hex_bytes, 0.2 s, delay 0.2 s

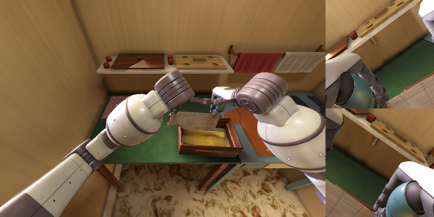R 235 417 392, 0 100 9, 2 -9 100, 0, tips 17 48 153, 26 62 154, 6 64 154. L 57 416 402, -1 100 10, -5 10 -99, 0, tips 22 -50 154, 33 -63 155, 6 -60 154. Base. Head 0 46. Camera 682, 0 72 70, 100 0 0

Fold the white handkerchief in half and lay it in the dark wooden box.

6D77BE8057FD80181BFF480080080080080080080080080092D82680780380780BFFF800800800800800800800800800800800800800800
